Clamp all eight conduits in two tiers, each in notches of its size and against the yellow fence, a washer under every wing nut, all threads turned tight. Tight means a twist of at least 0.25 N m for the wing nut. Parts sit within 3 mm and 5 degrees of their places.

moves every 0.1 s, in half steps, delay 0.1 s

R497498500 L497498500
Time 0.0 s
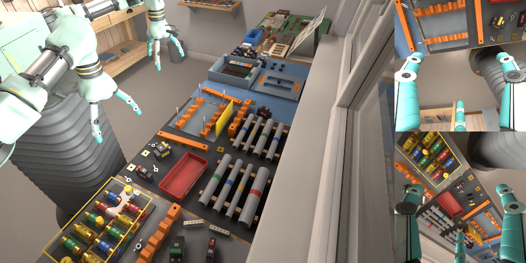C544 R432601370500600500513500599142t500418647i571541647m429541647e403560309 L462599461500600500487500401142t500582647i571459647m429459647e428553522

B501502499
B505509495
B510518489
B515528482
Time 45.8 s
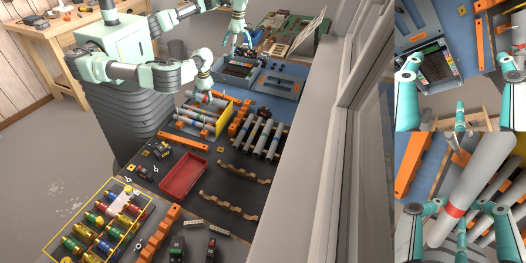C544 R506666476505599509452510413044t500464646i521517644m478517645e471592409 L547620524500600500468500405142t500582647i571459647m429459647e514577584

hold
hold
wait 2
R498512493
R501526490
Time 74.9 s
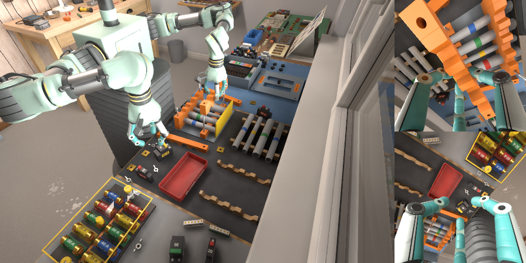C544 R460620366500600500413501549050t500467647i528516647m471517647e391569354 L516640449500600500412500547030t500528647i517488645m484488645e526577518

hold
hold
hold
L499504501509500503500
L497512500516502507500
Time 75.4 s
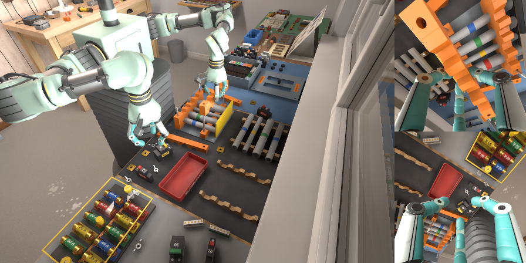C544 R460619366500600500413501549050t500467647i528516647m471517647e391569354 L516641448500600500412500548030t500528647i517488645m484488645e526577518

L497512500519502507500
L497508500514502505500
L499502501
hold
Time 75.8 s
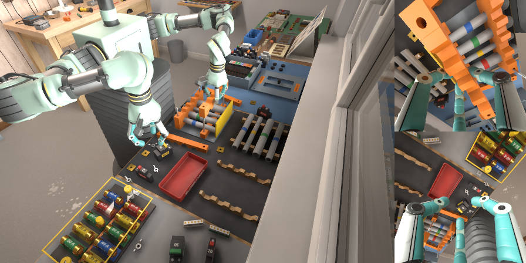C544 R460620366500600500413500549050t500467647i528516647m471517647e391569354 L516643448497600508413493549030t500528647i517488645m484488645e525577513

hold
hold
hold
hold
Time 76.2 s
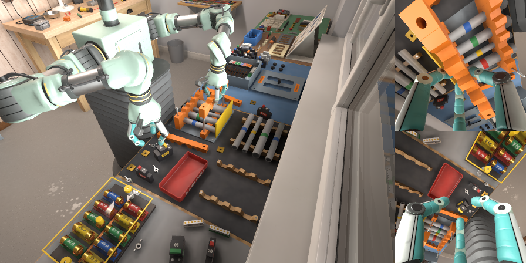C544 R460620366500600500413501549050t500467647i528516647m471517647e391569354 L516643448496600509413493549030t500528647i517488645m484488645e525577513

L499500501
L499504501
L499508501
L499510501
L500510503
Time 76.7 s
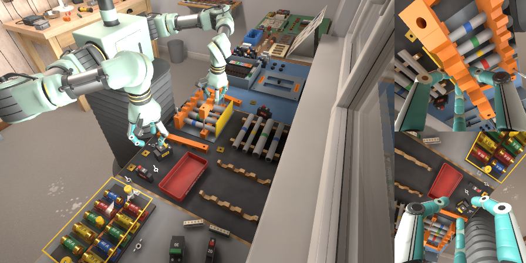C544 R460620366500600500413501549050t500467647i528516647m471517647e391569354 L516644448496600509413493549030t500528647i517488645m484488645e525578513

L499510504
L499510504
L497510503
L497510503
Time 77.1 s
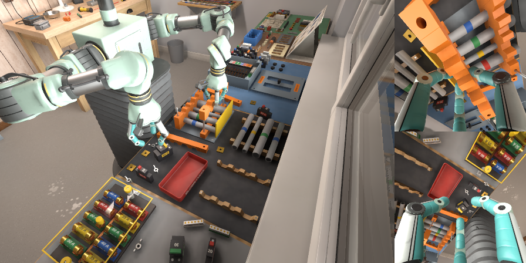C544 R460620366500600500413501549050t500467647i528516647m471517647e391569354 L516646448496600509413493549030t500528647i517488645m484488645e525579513

L499512501
L499512501
L500512503
L500510503
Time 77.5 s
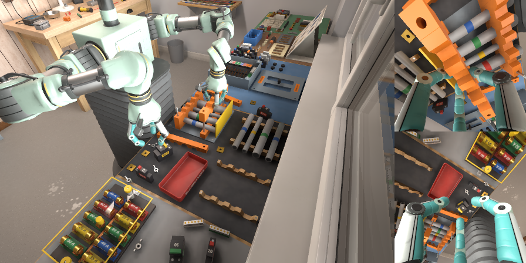C544 R460620366500600500413501549050t500467647i528516647m471517647e391569354 L516649448496600509413493549030t500528647i517488645m484488645e525581513

L499510504
L499510504
L497512503
hold
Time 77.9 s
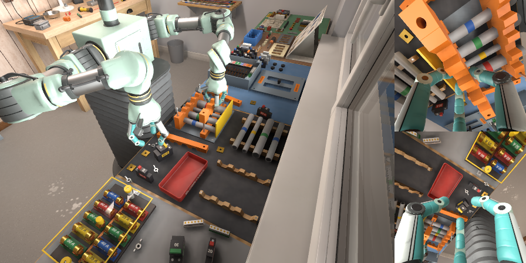C544 R460620366500600500413501549050t500467647i528516647m471517647e391569354 L516651448496600509413493549030t500528647i517488645m484488645e525582513

L499506501
hold
hold
hold
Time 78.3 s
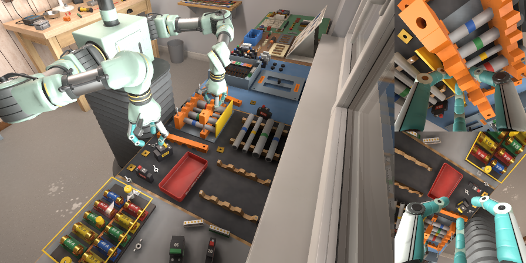C544 R460620366500600500413501549050t500467647i528516647m471517647e391569354 L516652448496600509413493549030t500528647i517488645m484488645e525583513

hold
L499514504
L499532504
L499548504i497507498m503505498
L500554503e501546493
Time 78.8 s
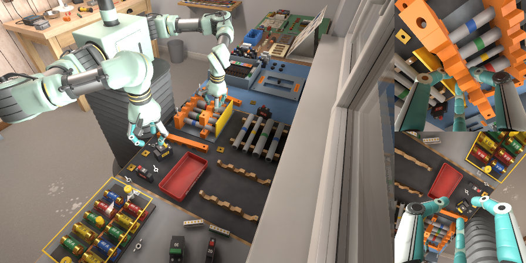C544 R460620366500600500413501549050t500467647i528516647m471517647e391569354 L516656448496600509413493549030t500528647i517488645m484488645e526586512

L500556503
L500556503
L499546504
L499534504
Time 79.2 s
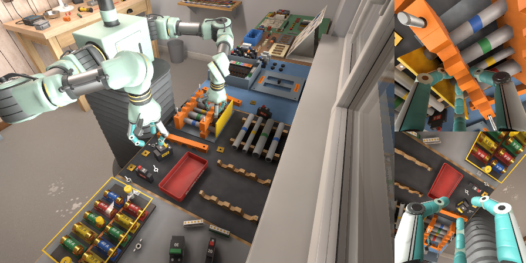C544 R460620366500600500413501549050t500467647i528516647m471517647e391570354 L516665448496600509413493549030t500528647i517488645m484488645e526592512

L497520503
hold
hold
hold
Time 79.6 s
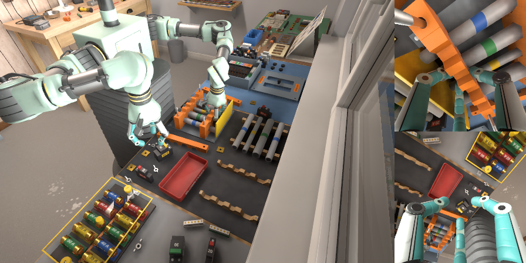C544 R460619366500600500413501549050t500467647i528516647m471517647e391570354 L516668448496600509413493549030t500528647i517488645m484488645e526594512

L500498503t500493498i498505498m502504498
Lt500498499i499502499m501501499
Lt500501500i501500500m499500500
Lt500502500i502499500m498499500
Lt500503500i503498500m497498500
Lt500504500i504498500m496498500
Lt500505500i510496501m491496501
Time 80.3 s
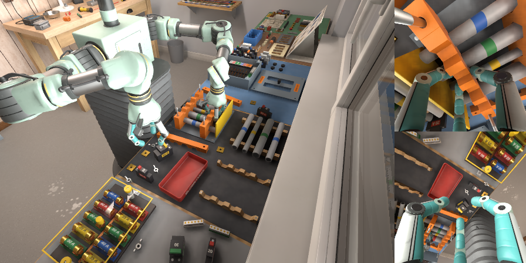C544 R460620366500600500413501549050t500467647i528516647m471517647e391570354 L516668448496600509413493549035t500531647i519487645m482487645e526594512

Lt500502500m491497501
Li509497502
Lt500499500m496499501
L499492501t500498500i501500501m498500501
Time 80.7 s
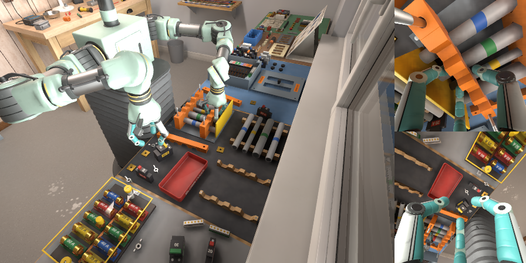C544 R460620366500600500413501549050t500467647i528516647m471517647e391570354 L516668448496600509413493549050t500534647i528483646m473484646e526594512

L500454500
L504414496499500499500i499501500
L521388487496500496500
L545392477493500493500
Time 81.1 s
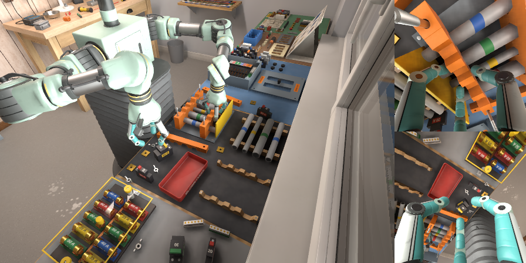C544 R460620366500600500413500549050t500467647i528516647m471517647e391570354 L516661448497600508413493549049t500532647i528483647m472483647e526588512

L574422463490500490500
L602454451490500490500
L619480443487500490500
L625496440488500489500
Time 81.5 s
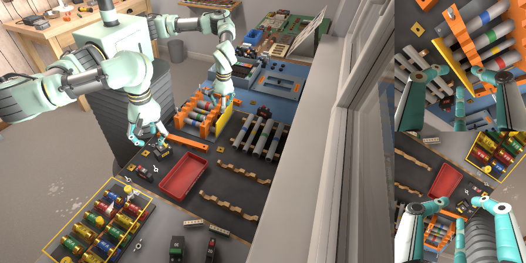C544 R460619367500600500413501549050t500467647i528516647m471517647e391570354 L528649442501600504413499549049t500532647i528484647m472484647e524582509

L619518443487500488500
L605540451487500488500
L574570466490500490500
L544586484493500493500
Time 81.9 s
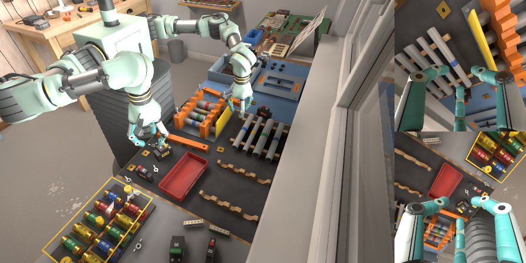C544 R460620366500600500413501549050t500467647i528516647m471517647e391570354 L546652432506600498413507549049t500532647i528484647m472484647e521587501

L517576494
L506548500496500496500
L499522501497500497500
hold
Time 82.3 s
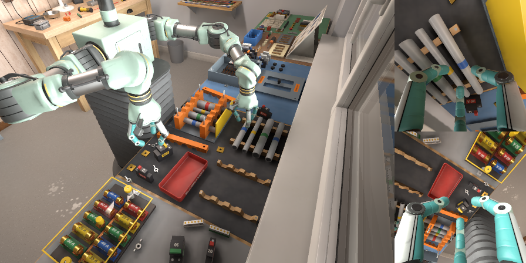C544 R460620366500600500413501549050t500467647i528516647m471517647e391570354 L550663431509600495413510548049t500532647i528484647m472484647e521593500

hold
hold
hold
L503526503e494530492
L504552501
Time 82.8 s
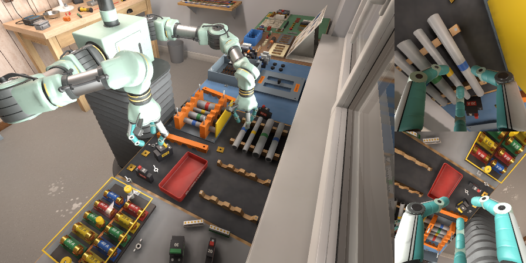C544 R460620366500600500413501549050t500467647i528516647m471517647e391570354 L550664431509599495413510548049t500532647i528484647m472484647e521594500

L506570500
L504568499
L503548500
hold
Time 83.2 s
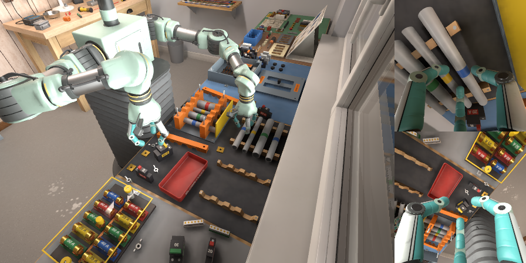C544 R460620366500600500413500549050t500467647i528516647m471517647e391569354 L551674430509599495413510548049t500532647i528484647m472484647e520602498

hold
hold
hold
Lt500495500i495503500m504503500
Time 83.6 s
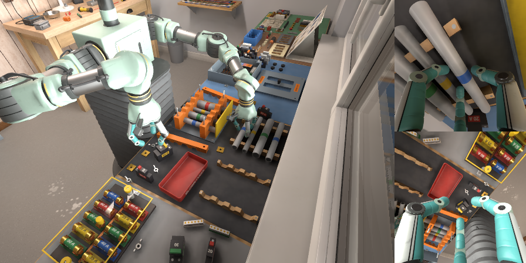C544 R460619366500600500413501549050t500467647i528516647m471517647e391569354 L551676430509599495413510548049t500532647i528484647m472484647e520602497

Lt500487500i489507500m511506500
Li489507500m511506500
Lt500494500i489506500m511506500
Lt500496497i496503497m503503497
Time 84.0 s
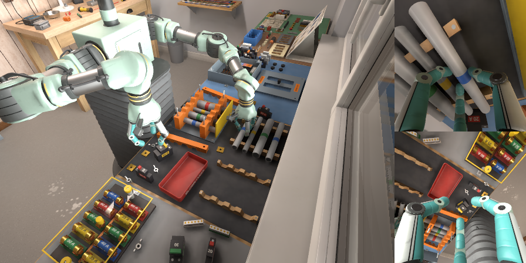C544 R460619366500600500413501549050t500467647i528516647m471517647e391569354 L551676430509599495413510548033t500525648i520487648m480487648e520602497

Lt500491495i493506494m506506495
Lt500487493i491508492m508508493
Lt500487495i492508495
Lt500486495i492509496m508508496
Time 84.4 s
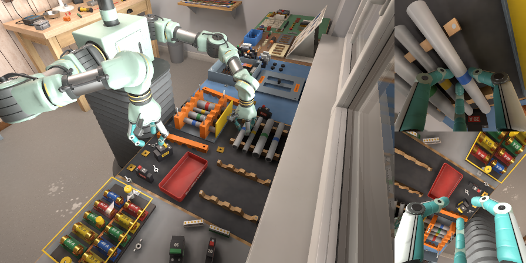C544 R460620366500600500413500549050t500467647i528516647m471517647e391569354 L551677430509599495413510548028t500525646i516488645m483488645e520602497

Lt500487496i494509497m506508497
L497494503i494510497
L496476504
L494452506t500486494i495510496m505509496
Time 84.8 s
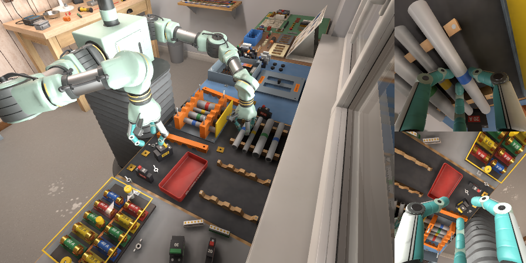C544 R460620366500600500413501549050t500467647i528516647m471517647e391569354 L551676430509599495413510548028t500526647i516489645m484489645e520602498

L493412507500496500500i490507494m509507495
L490384507500490500500
L475378512499472501500
L454392516499456504500t500487495i494509496m506507497
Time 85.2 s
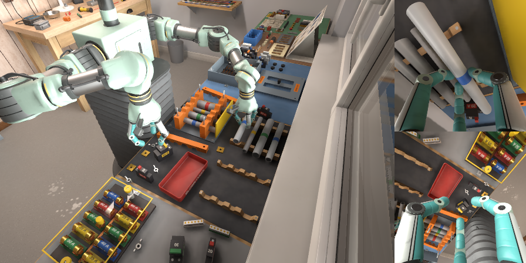C544 R460619366500600500413501549050t500467647i528516647m471517647e391569354 L550662431509599495411511544025t500525647i513488644m486488644e521592500

L425422525499438504500
L403446531500426506500e512476534
L388466536499420507500m505509496e513494535
L382476539499416507500e512504531
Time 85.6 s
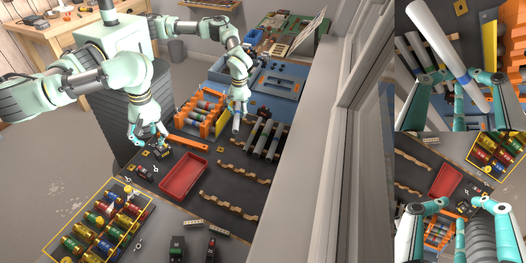C544 R460619366500600500413500549050t500467647i528516647m471517647e391569354 L537652434508600498401508511025t500525647i513488644m486488644e523586506

L381484540499414507500i495510497e509506525
L382488539499414507500e507514521
L382488539499414507500
L382488539499414507500
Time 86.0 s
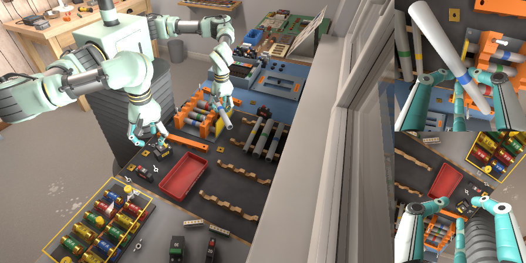C544 R460620366500600500413500549050t500467647i528516647m471517647e391569354 L519650440505600500406505467025t500525647i514489645m486489644e525588510

L382488539499414507500
L382488539499414507500
L383486537497414506500i496510496m504509497
L389492537499418507500
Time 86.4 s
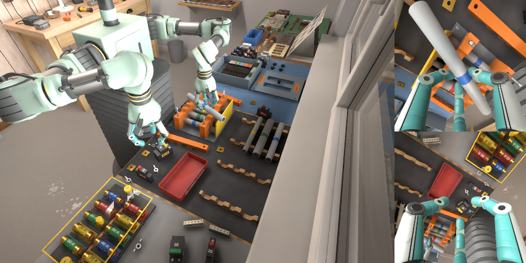C544 R460619366500600500413501549050t500467647i528516647m471517647e391569354 L501648445502600500430502429025t500525647i514489645m486489644e525591510

L417516528499438504500
L451540519i493507496m507507497
L480546509
L493534504e499538501
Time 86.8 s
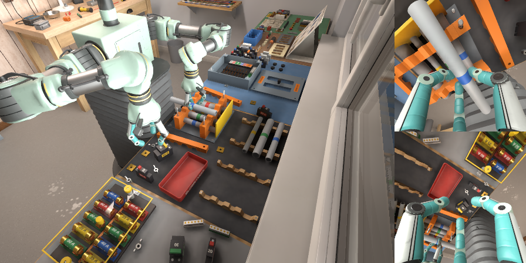C544 R460619366500600500413501549050t500467647i528516647m471517647e391569354 L491652448500600500451500413025t500525647i513488644m486489645e525598509

L499516501e497526497
Le499514499
L499500501
hold
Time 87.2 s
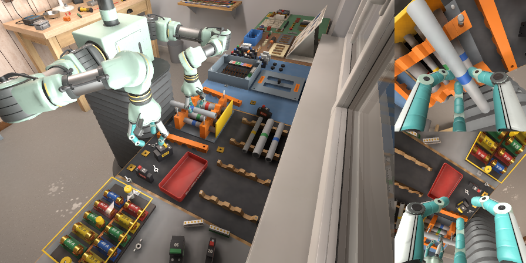C544 R460620366500600500413501549050t500467647i528516647m471517647e391569354 L490655448500600500451500413024t500525647i513488644m487489645e525601509

hold
L504514504500498503500
L509530503501498504500i494509496m505508496
L513542501
L513542498
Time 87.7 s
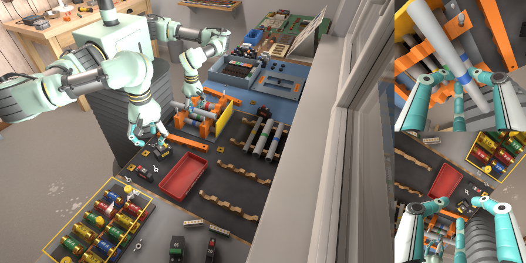C544 R460619366500600500413501549050t500467647i528516647m471517647e391569354 L491657448499600501452500412024t500525647i513489644m487489645e525603510

L513530496
L513516496i493507496m506507496
L510504496
Lt500487495i494507496m505507496
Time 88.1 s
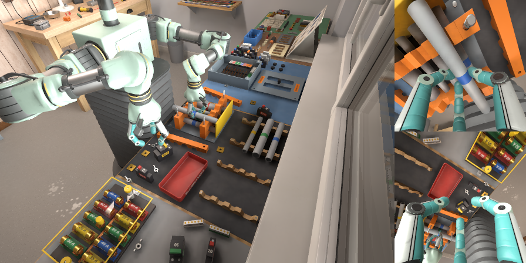C544 R460620366500600500413500549050t500467647i528516647m471517647e391569354 L493662447498600501452500412024t500525647i513489644m487489644e524605510

L501498501t500491496i499505498m501504498
L501498501t500499498i507499501m493499501
Lt500505499i513496502m487496502
Lt500506500i514496503m487496503
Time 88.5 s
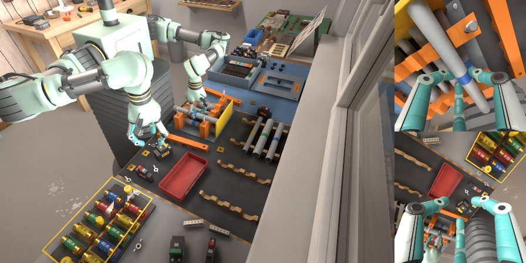C544 R460619366500600500413501549050t500467647i528516647m471517647e391569354 L494663447498600501452500412028t500526646i515488644m484487644e524605510

Li513497502m488497502
Li505499501m495499501
Lm499500500
Lt500499500i499500500
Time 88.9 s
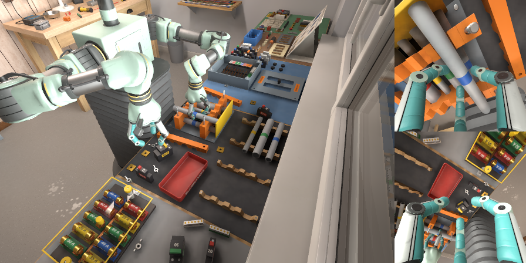C544 R460620366500600500413501549050t500467647i528516647m471517647e391569354 L494663447498600501452500412047t500531647i528485647m472485647e524605510

Lt500499500
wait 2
L500454503t500497499i496502499m504502499
L504416501500496500500t500491497i488506496m512506496
L525404494496476499500t500497499i495502498m505502498
L552428486491454497500t500492498i489506496m511506496
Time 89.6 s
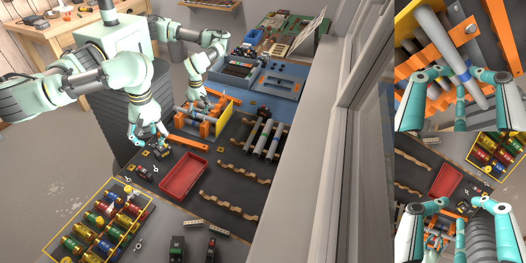C544 R460620366500600500413500549050t500467647i528516647m471517647e391569354 L494656447498600501453500412034t500525645i521488645m479488645e525599510

L586460477489438497500t500504502i505497502m495497502
L613480470487430496500
L625490465487426496500e503514514
L627496464486422495500
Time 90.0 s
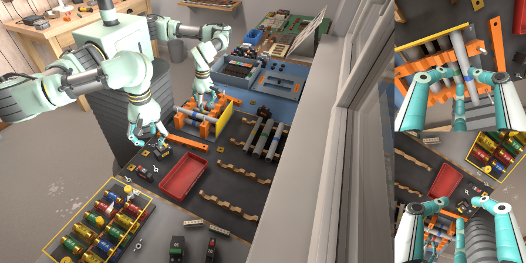C544 R460619366500600500413501549050t500467647i528516647m471517647e391569354 L507649443500600495482495402038t500527646i523487646m477487646e526598513

L624498464487418493500
L622498465486418492500
L618498467486418492500
L618498467484418493500
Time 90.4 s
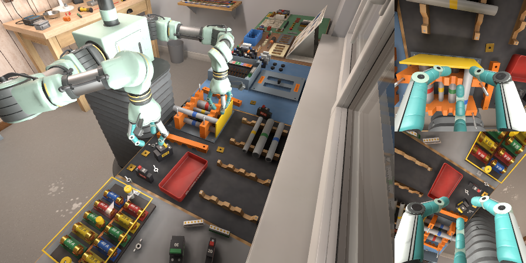C544 R460620366500600500413501549050t500467647i528516647m471517647e391569354 L527649437507599490524489404041t500528647i524486646m475486646e526600512

L620502465484418493500
L620508465484418493500
L607526470484420493500e485506452
L584546476486422495500e484514456
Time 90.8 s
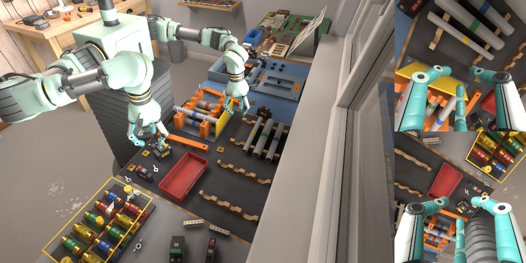C544 R460619366500600500413501549050t500467647i528516647m471517647e391569354 L545650431515598487562481424041t500529647i524486646m475486646e524601507

L558570483489436495500e482532469
L534586491491454494500e485540475
L515574495496472496500
L506548500497486497500
